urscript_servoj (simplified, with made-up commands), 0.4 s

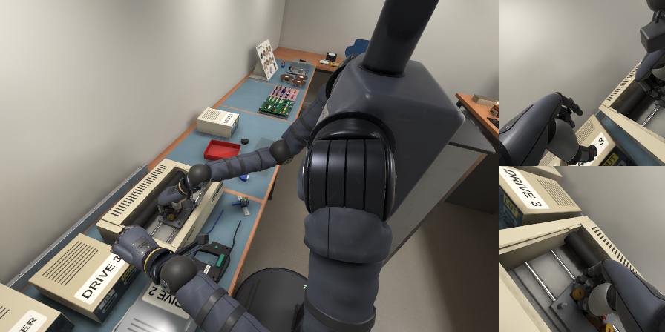R joints 24 2 -51 77 0 -59 34, 519 61 60, 0 0 -100, 94 34 0, 0, tips 4 37 124, 26 59 126, 7 45 69, -10 41 62, -21 40 56. L joints -19 31 -4 116 16 -21 6, 487 262 181, 57 -6 -82, -78 26 -56, 40, tips 15 -9 124, 15 -84 126, 6 -44 74, -10 -40 66, -22 -39 60. Torso joints 864. Base. Camera 130 491 764, 21 -74 -63, -93 -35 10
right: servoj([0.4187, 0.0282, -0.8921, 1.3409, -0.0047, -1.0296, 0.5936])
right: rq_move(255)
right: set_thumb([0.004, 0.037, 0.124])
right: set_index([0.026, 0.059, 0.126])
right: set_middle([0.007, 0.045, 0.069])
right: set_ring([-0.010, 0.041, 0.062])
right: set_little([-0.021, 0.040, 0.056])
left: servoj([-0.3287, 0.5471, -0.0753, 2.0288, 0.2878, -0.3637, 0.1001])
left: rq_move(150)
left: set_thumb([0.015, -0.009, 0.124])
left: set_index([0.015, -0.084, 0.126])
left: set_middle([0.006, -0.044, 0.074])
left: set_ring([-0.010, -0.040, 0.066])
left: set_little([-0.022, -0.039, 0.060])
set_torso([0.864])
set_base([0.000, 0.000, 0.0000])

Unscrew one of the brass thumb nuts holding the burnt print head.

right: servoj([0.4187, 0.0278, -0.8925, 1.3392, -0.0038, -1.0283, 0.5929])
right: rq_move(228)
right: set_thumb([0.010, 0.029, 0.124])
right: set_index([0.020, 0.066, 0.126])
left: rq_move(151)
left: set_index([0.015, -0.085, 0.126])
left: set_little([-0.021, -0.039, 0.060])
set_base([0.000, 0.000, -0.0002])
